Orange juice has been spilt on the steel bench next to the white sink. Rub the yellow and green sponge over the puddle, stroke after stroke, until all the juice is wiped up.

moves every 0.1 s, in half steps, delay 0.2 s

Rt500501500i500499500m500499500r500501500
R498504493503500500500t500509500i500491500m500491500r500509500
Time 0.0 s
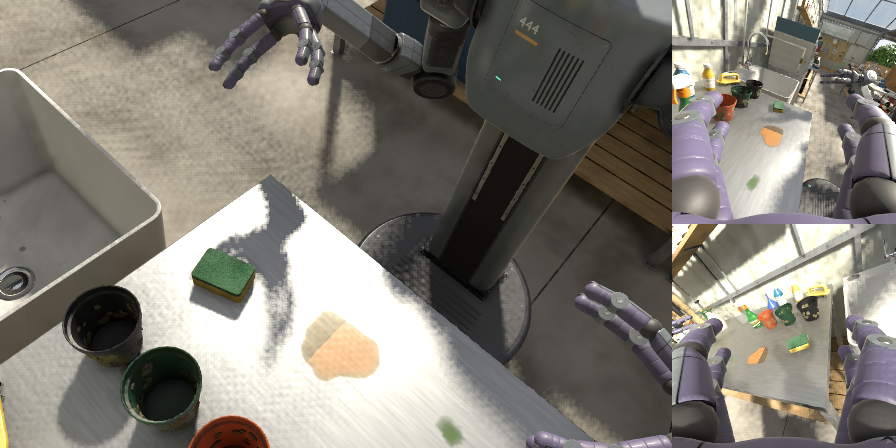C555 R486644433472521406417544534151t522413676i522587676m478587676r478413676e581701516 L582633306412513546542475587151t522588676i522412676m478412676r478588676e689679352

R497512483507498501500t500512500i500488500m500488500r500512500
R494522466513496504500t500511500i500489500m500489500r500511500
R490534446518496504500t500507499i500490499m500490499r500510499
R489546431527496504500t500505500i500496500m500496500r500504500
R487552421531494505500t500505500i500496500m500496500r500504500
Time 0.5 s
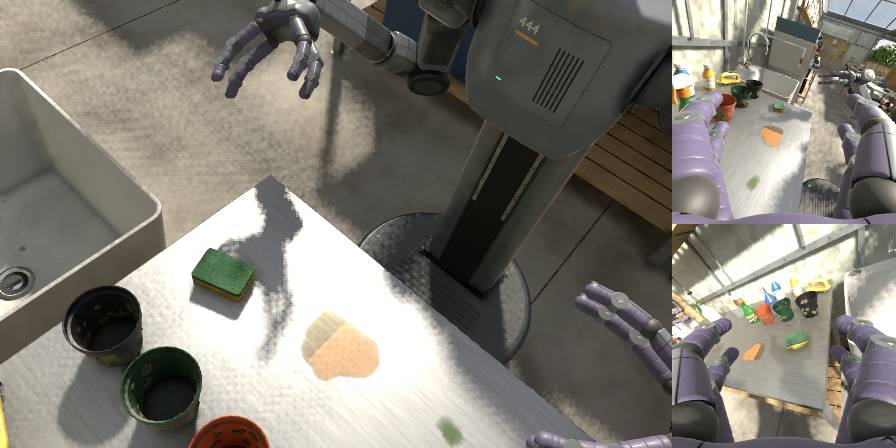C555 R485651423474531409415537537124t522427676i522571676m478571676r478429676e575700519 L582633305412513545541475587151t522588676i522412676m478412676r478588676e689679352

R484554415533494506500t500498500i500498500m500498500r500502500e394490515
R483556414533494506500t500503501i500485501m500485501r500515501e384486502
R486554414534494508500t500501500i500497500m500497500r500503500e377480492
R487556413535492506500t500506500i500494500m500494500r500506500e375476480
R487556413533492506500t500502499i500505499m500505499r500495499e380470460
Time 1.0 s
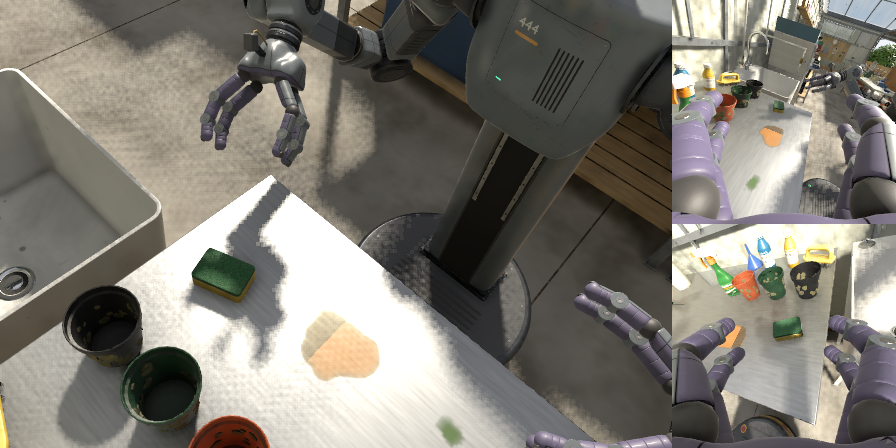C555 R481665403476554419411521540112t522431677i522562677m478562677r478438677e546697522 L582633305412513545541475588151t522588676i522412676m478412676r478588676e689679352

R486556414533494506500e389470448
R487552418531494505500e403472437
R489546425528494505500e422476431
R492536442521496504500e449484440
R495522462513496504500e471492458
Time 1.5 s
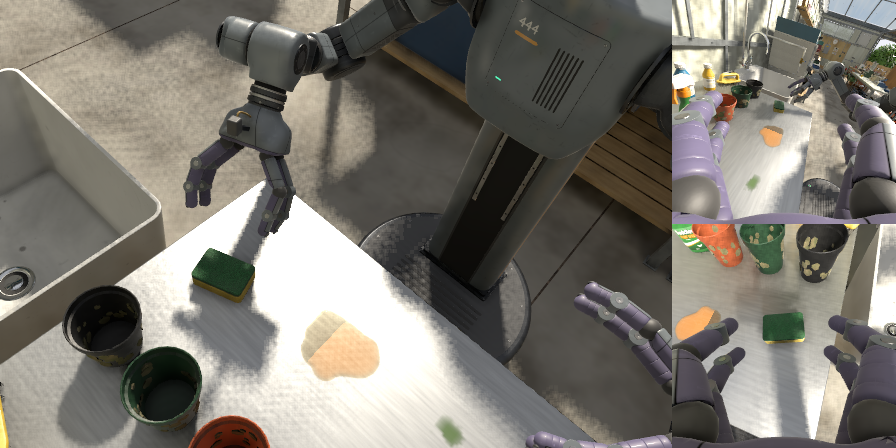C555 R478681380477575438408504539114t522433676i522566676m478566676r478434676e518689507 L582633305412513545541475588151t522588676i522412676m478412676r478588676e689679352

R498510479507498501500
hold
hold
R500502500
R499510496
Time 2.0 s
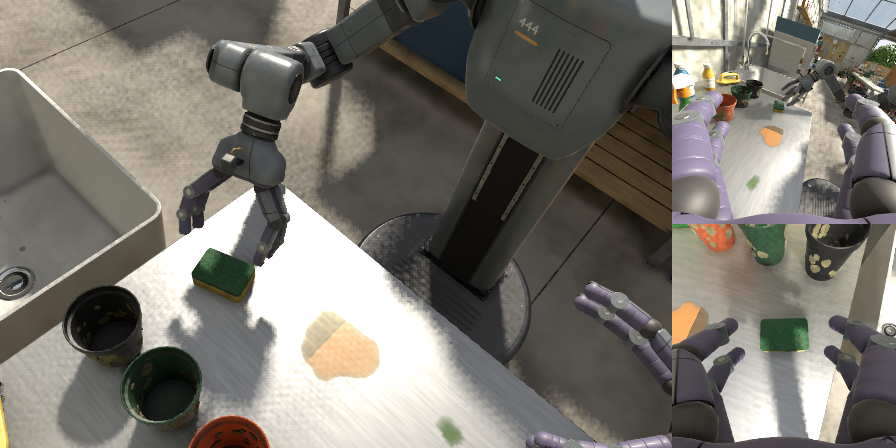C555 R477684375477579443407500538114t522433676i522566676m478566676r478434676e513688501 L582633305412513545541475587151t522588676i522412676m478412676r478588676e689679352

R496522490
R493534485
R491544480t500504500i500496500m500496500r500504500e513510496
R493548479t500508501i500493501m500493501r500507501e515512495
R493546479t500505500i500497500m500497500r500503500e513510496
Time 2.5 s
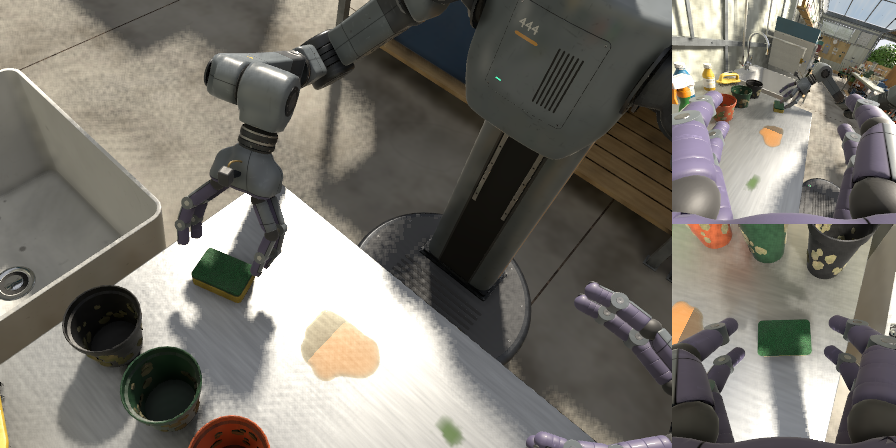C555 R475692372477579443407500538113t522434676i522566676m478566676r478434676e515689501 L582633305412513545541475587151t522588676i522412676m478412676r478588676e689679352

R494538483t500503500i500496500m500496500r500504500e510508496
R497528489
R497512494t500501500
Ri500494500m500494500r500506500
R501500501t500508500i500486500m500486500r500514500
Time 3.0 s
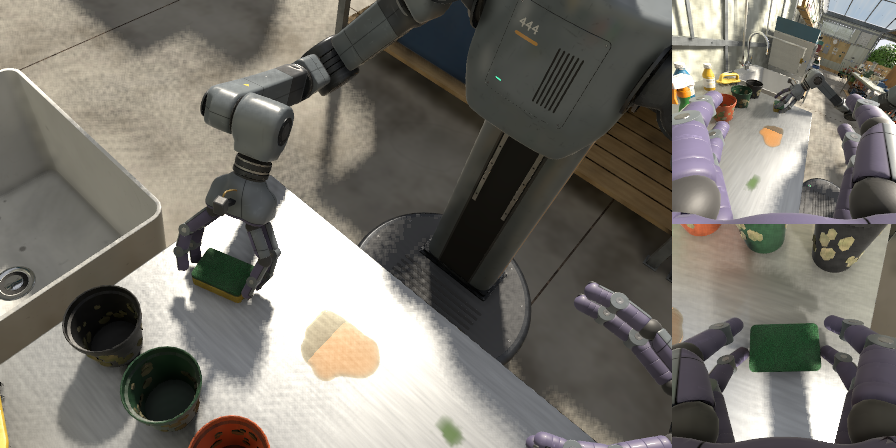C555 R474701368477579443407500538101t522440676i522560676m478560676r478440676e517691499 L582633305412513545541475587151t522588676i522412676m478412676r478588676e689679352

Rt500505500i500496500m500496500r500504500
R500500500t500510500i500495500m500495500r500505500
Rt500508500i500495500m500495500r500505500
Rt500507500i500495500m500495500r500505500
Rt500504500i500496500m500495500r500505500
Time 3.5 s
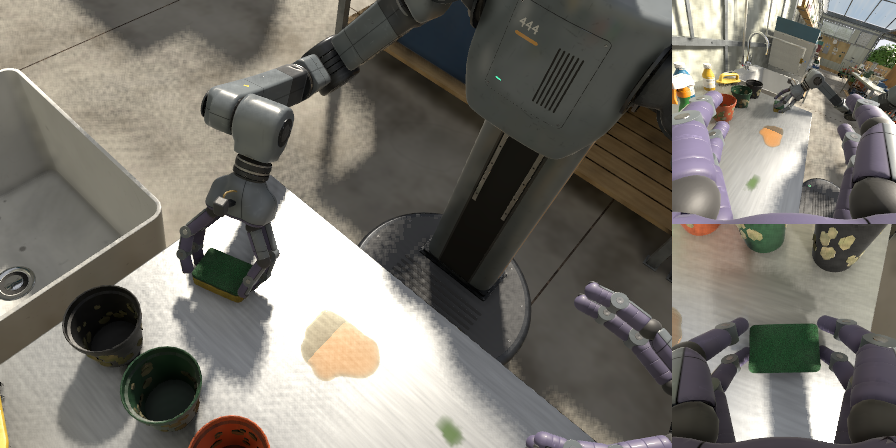C555 R474701368477579443407500538078t522452676i522549676m478552676r478448676e517691499 L582633305412513546541475587151t522588676i522412676m478412676r478588676e689679352

Rm500495500r500505500
hold
Rm500495500r500505500
hold
Rm500495500r500505500
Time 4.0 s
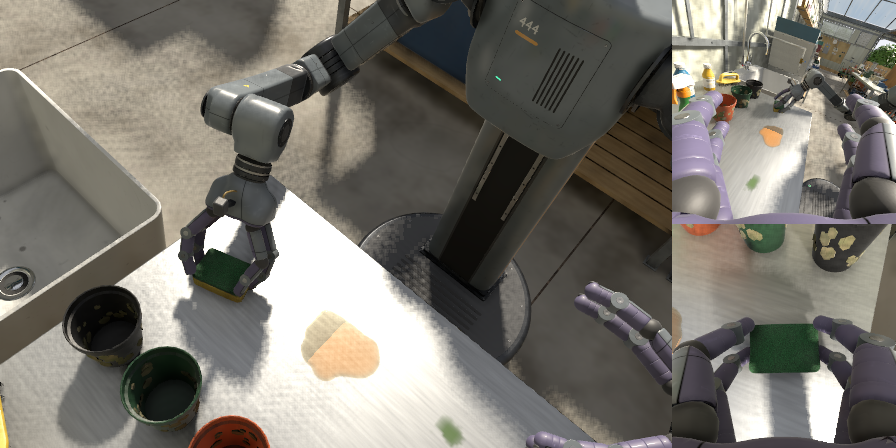C555 R474701368477579443407500538073t522454676i522546676m478551676r478449676e517691499 L582633305412513545541475587151t522588676i522412676m478412676r478588676e689679352

Rt500502500i500496500m500496500r500504500
Rt500507499i500490499m500490499r500510499
Rt500501500i500499500m500499500r500501500
Rt500498500i500503500m500496500r500504500
Rm500496500r500504500
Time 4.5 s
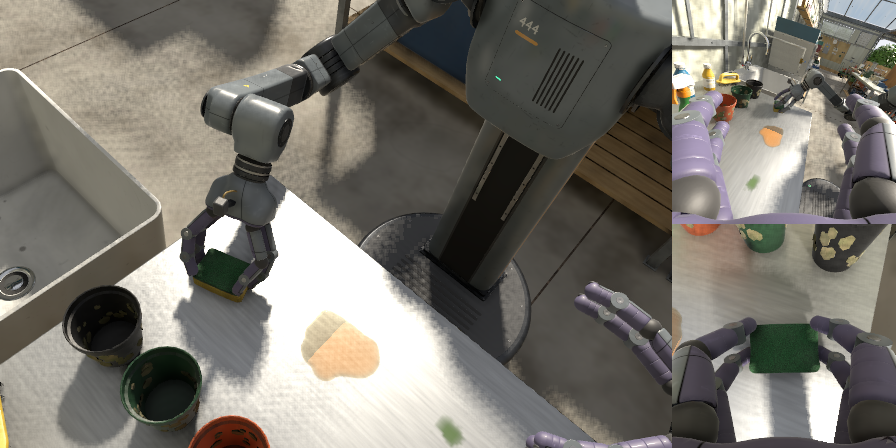C555 R474701368477579443407500538065t522457676i522542676m478550676r478450676e517691499 L582633305412513545541475587151t522588676i522412676m478412676r478588676e689679352

Rm500494499r500506499
R500498500t500499500m500493499r500507499
R501490501r500507499
R506478500m500493500r500507500
R513462498500498500500m500493500r500507500
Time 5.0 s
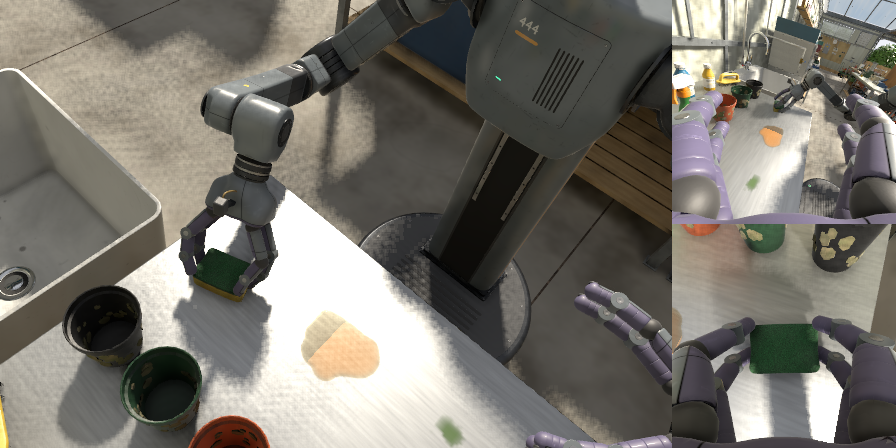C555 R474699368477579443407500538071t522455676i522545676m478548676r478452676e517691499 L582633305412513546541475587151t522588676i522412676m478412676r478588676e689679352

R523452497m500493500r500508500e490496485
R541458495500494500500m500493500e497500486
R558474492500490500500e503502491
R573492490500488500500m500492499e508506497
R585508490500486500500r500507499e516512501
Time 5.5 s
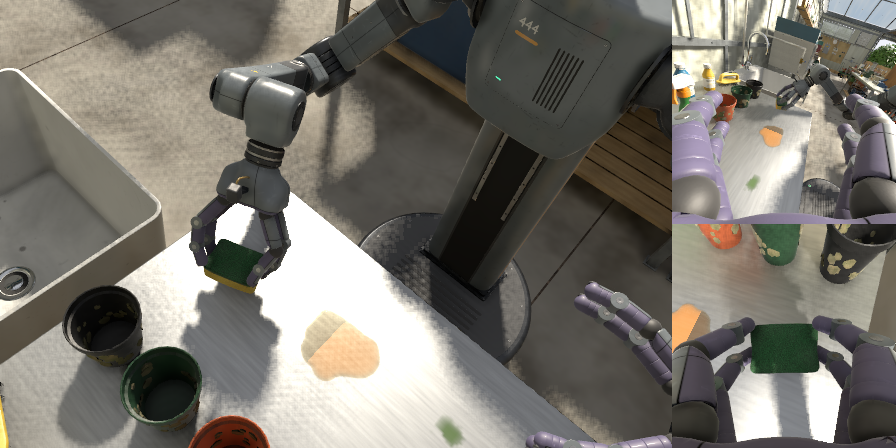C555 R485690366480578441405500532072t522455676i522545676m478547676r478453676e515690496 L582633305412513546541475587151t522588676i522412676m478412676r478588676e689679352

R590514490500486500500e517514503
R588514490500486500500e516512501
R578512491500488500500e514508500
R566510492500490500500e513508498
R547508495501492499500m500492499e510506498
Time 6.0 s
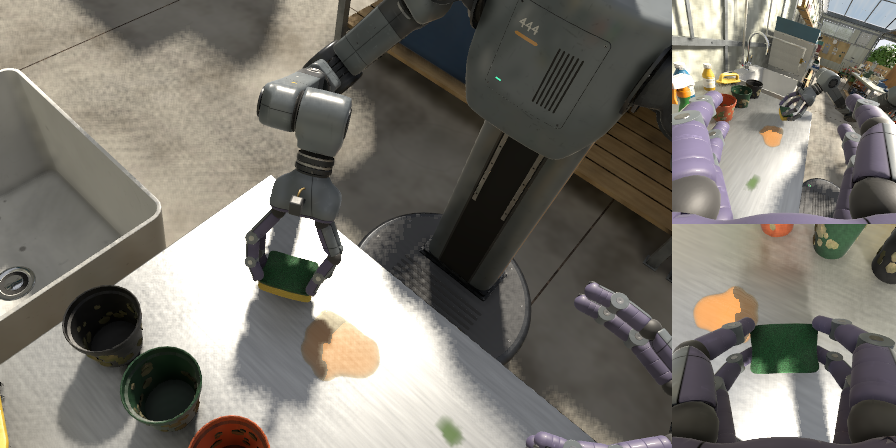C555 R508693363487578439402499521072t522455676i522545676m478546676r478454676e519693497 L582633305412513546542475587151t522588676i522412676m478412676r478588676e689679352

R528506497500494497500e507504498
R513502498r500507500
R503500500m500493500
hold
hold
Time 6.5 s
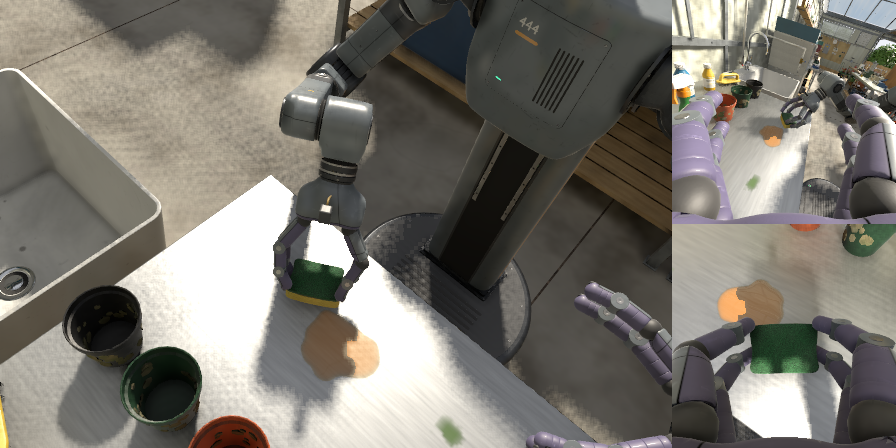C555 R514694363490579439401500517072t522455676i522545676m478546676r478454676e521694496 L582633305412513546541475587151t522588676i522412676m478412676r478588676e689679352

R499512499
R499524496
R500532492r500507499
R497532483
R494522463e505508472
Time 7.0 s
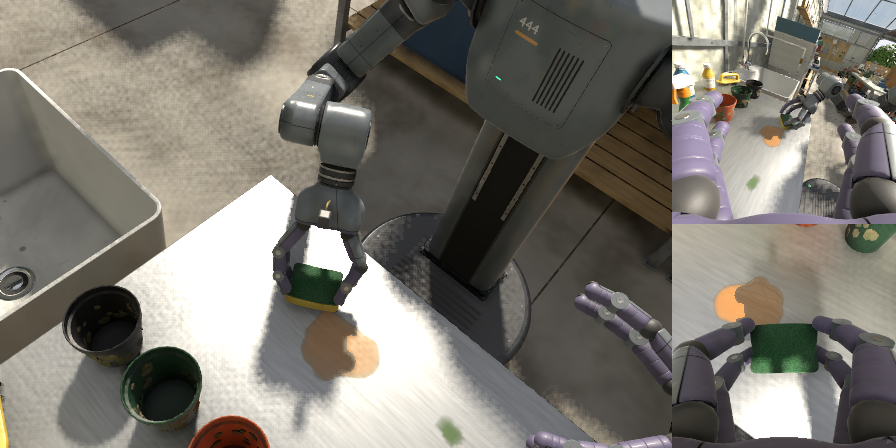C555 R514699362490579439401500517072t522455676i522545676m478546676r478454676e522694497 L582633305412513545541475587151t522588676i522412676m478412676r478588676e689679352

R490508444r500507499e502508443
R487504427e496504427
R484502415e496498418
R484500413e497494417
R486500414499500501500e498490421
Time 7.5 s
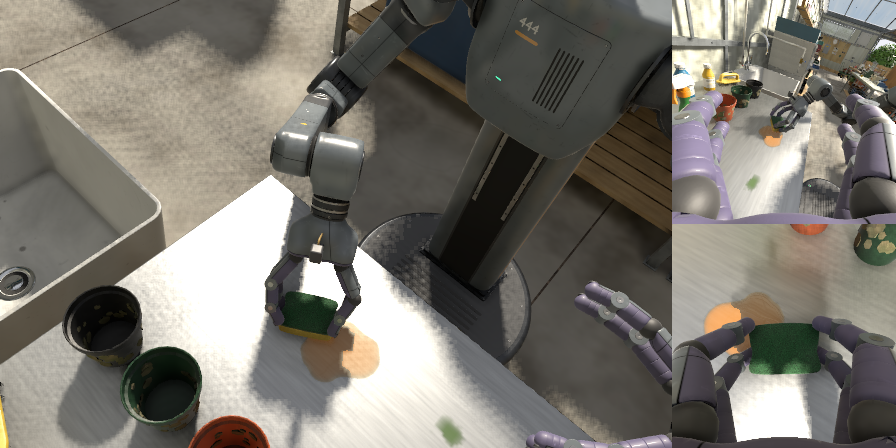C555 R511702345490579439401501517072t522455676i522545676m478546676r478455676e521695482 L582633305412513545541475587151t522588676i522412676m478412676r478588676e689679352

R489500417e492482428
R496500424r500505499e476472441
R514500445e481478459
R532500470r500505500e488486480
R540500502e485490507
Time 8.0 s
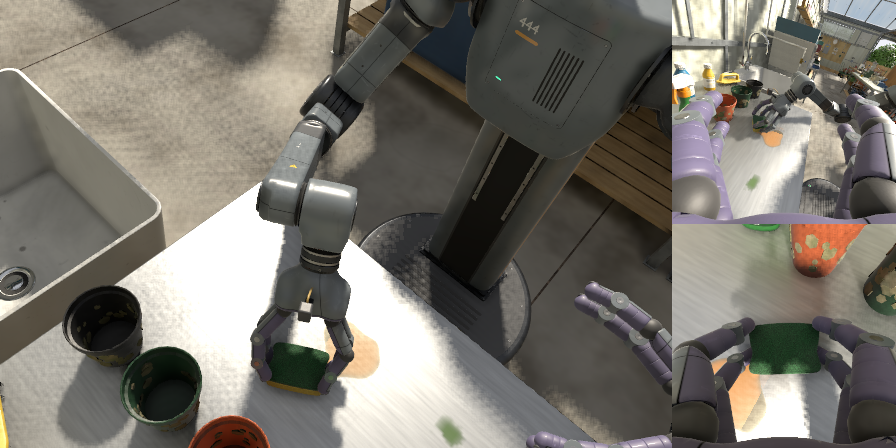C555 R511702323489579440401500517072t522455676i522545676m478546676r478455675e518690463 L582633305412513545541475587151t522588676i522412676m478412676r478588676e689679352

R537500533e486500531
R528502560e493510557
R518502579e494510572
R513500587m500494499e494508581
R514502589e496504582
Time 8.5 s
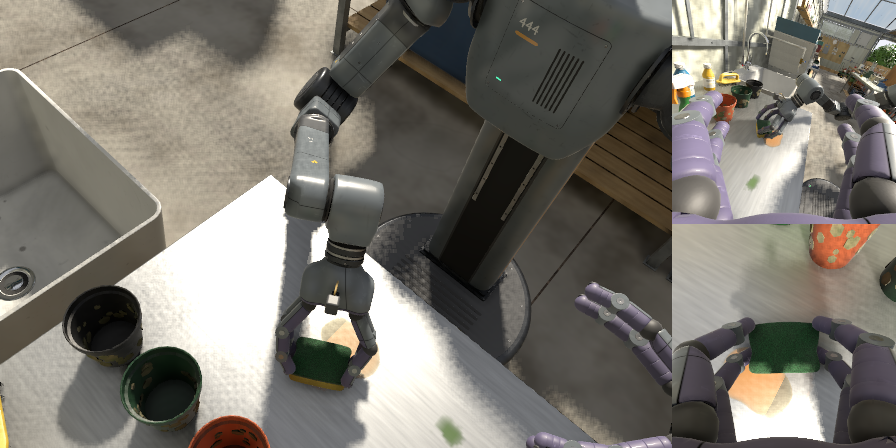C555 R519702337489578439402500517072t522455676i522545676m478546676r478454676e515690473 L582633305412513546542475587151t522588676i522412676m478412676r478588676e689679352

R514502586e496500582
R517500580e497496575
R528502557e504498551
R539502529
R540502496
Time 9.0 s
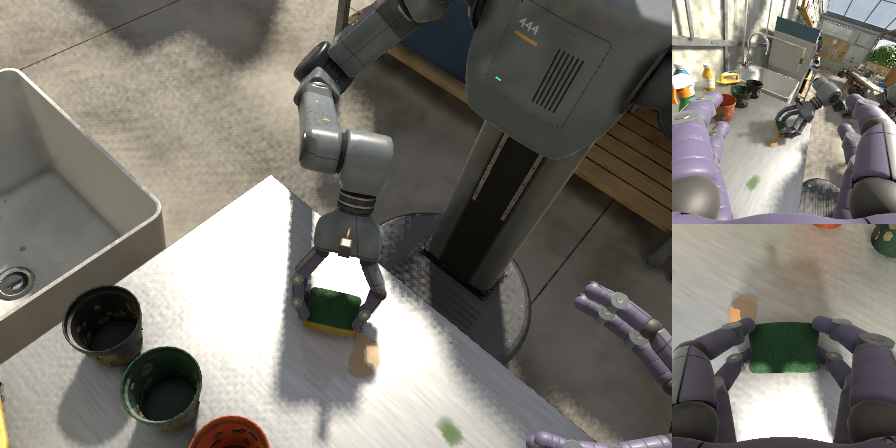C555 R524702356489578438401500517072t522455676i522545676m478546676r478454676e514690494 L582633306412513546542475587151t522588676i522412676m478412676r478588676e689679352

R532500467
R513500440
R494500422e510508423
R484500415e511504419
R486502414e508496422
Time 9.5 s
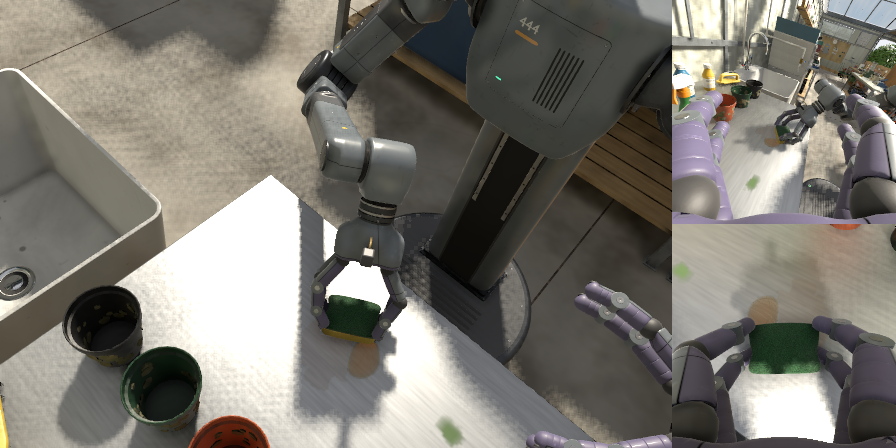C555 R529702345489579439402500517072t522455676i522545676m478546676r478454676e517692481 L582633306412513545541475587151t522588676i522412676m478412676r478588676e689679352

R486500414e503488425
R487500418r500506499e483472431
R500500434e482470444
R517500453e486476459
R536500482e487482482
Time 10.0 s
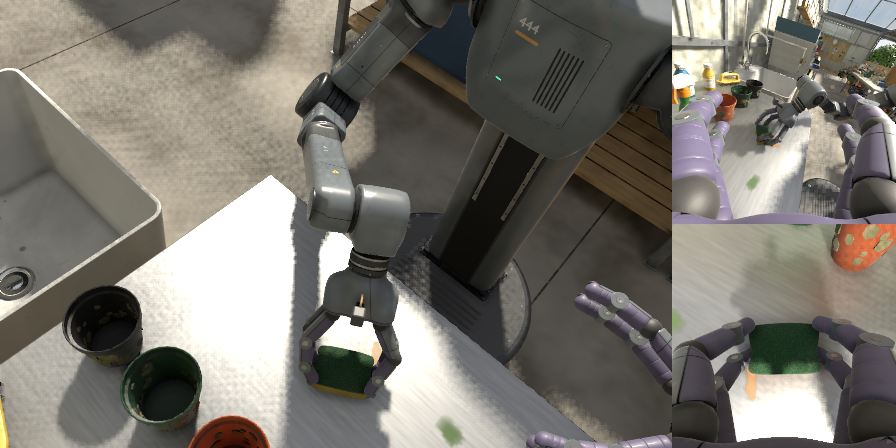C555 R527702323489579440402500517072t522455676i522545676m478546676r478454676e515687461 L582633305412513545541475587151t522588676i522412676m478412676r478588676e689679352

R545500510m500494500e492494503
R536500543e495508531
R523500569r500505500e491514555
R514500583e489510570
R514502589e487506574
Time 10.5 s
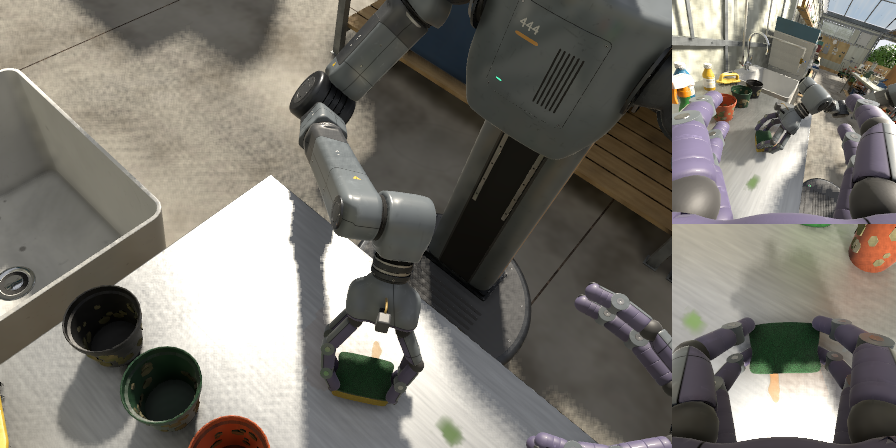C555 R536702331489578439402500517072t522455676i522545676m478546676r478454676e513686465 L582633305412513546542475587151t522588676i522412676m478412676r478588676e689679352

R516502587e489502575
R514500583e489498572
R510496571e490494560
R502488552
R493468530
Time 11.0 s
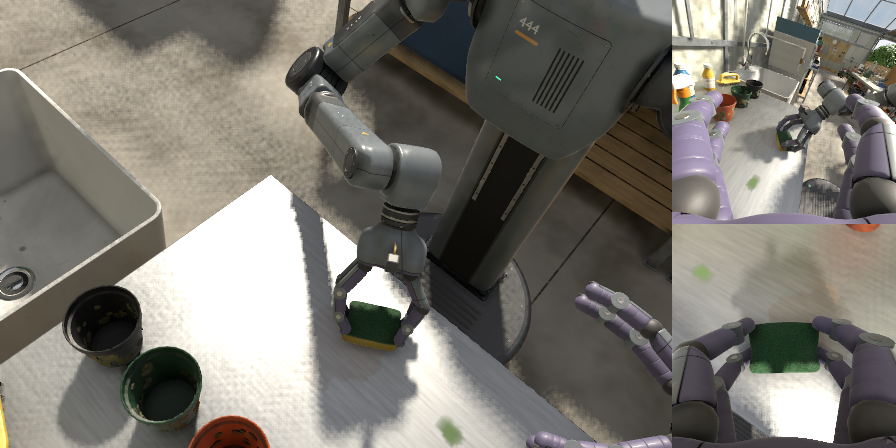C555 R540701353489578439401500517072t522455676i522545676m478546676r478454676e509687485 L582633306412513546542475587151t522588676i522412676m478412676r478588676e689679352

R486450514m500493499
R486452506
R489466503
R493484502
R497494500
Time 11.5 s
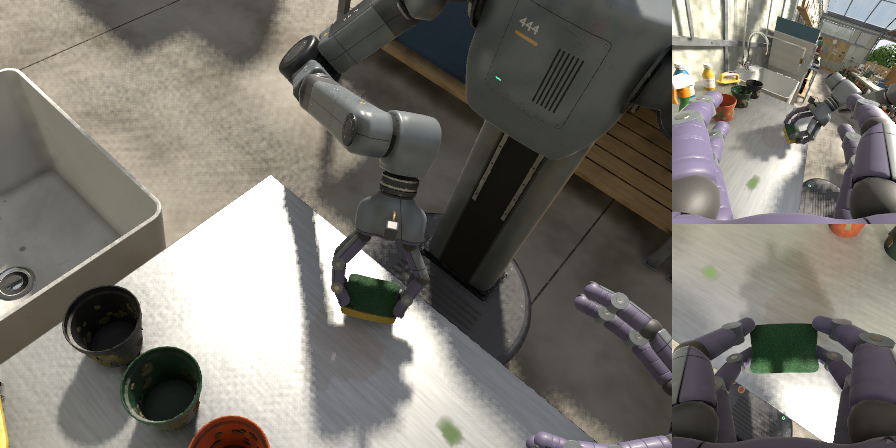C555 R537691356489578439401500517072t522455676i522545676m478546676r478454676e506683486 L582633305412513546541475587151t522588676i522412676m478412676r478588676e689679352

hold
hold
R490500502r500507499
R475500503500502500500m500493500e499500513
R453500508500504500500e496494524
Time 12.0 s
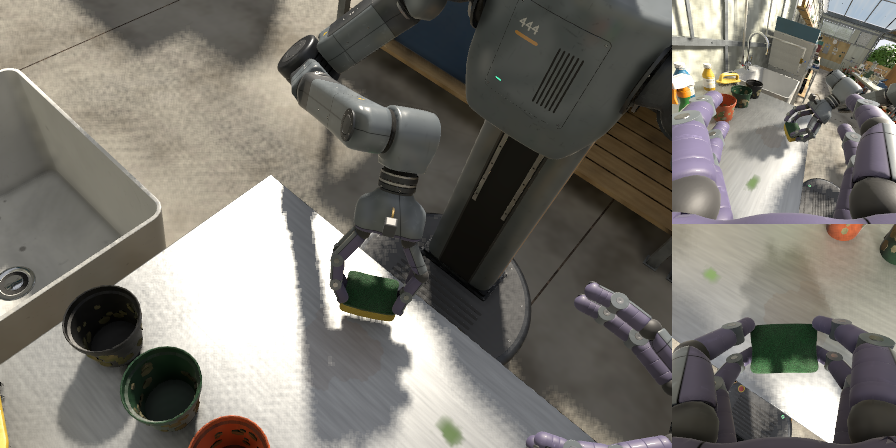C555 R535690356489578439402500517072t522454676i522545676m478546676r478454676e505683486 L582633305412513546541475587151t522588676i522412676m478412676r478588676e689679352

R438500512500506500500e491488533
R421500516500508500500
R410502519500510500500
R404500519500510500500m500493499
R404498516500508500500e488480536
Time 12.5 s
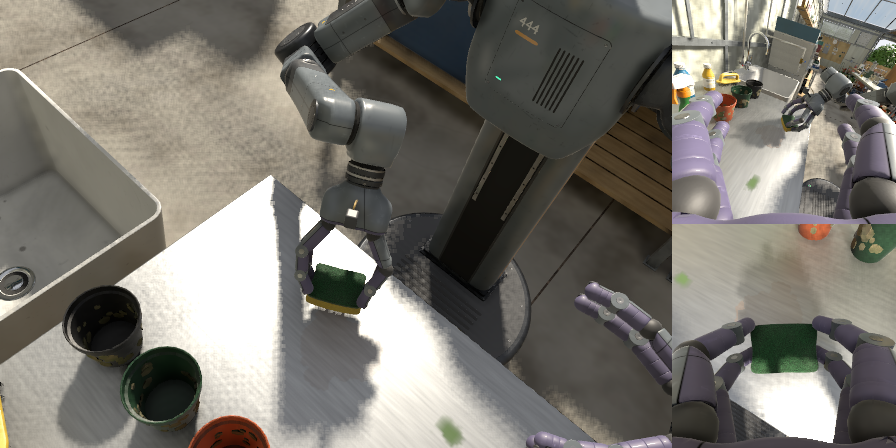C555 R515691360485579440403500524072t522454676i522545676m478546676r478454676e502679495 L582633305412513545541475587151t522588676i522412676m478412676r478588676e689679352

R404500516500510500500e492484531
R406502517500510500500e492482528
R406500517500510500500e492480526
R407500519499510501500e492482523
R415508516500508503500e495488520
